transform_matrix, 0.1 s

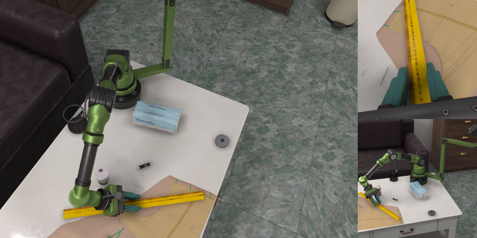R 500 -90 24, 16 75 -64, 98 -21 0, 33. Camera 818 -145 1091, -47 26 -84, 36 93 8
matrix: 0.133 0.978 0.161 0.500 0.623 -0.209 0.754 -0.090 0.771 0.000 -0.637 0.024; gripper: 0.033

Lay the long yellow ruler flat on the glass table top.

matrix: 0.134 0.978 0.162 0.501 0.623 -0.210 0.753 -0.090 0.770 0.000 -0.638 0.022; gripper: 0.046
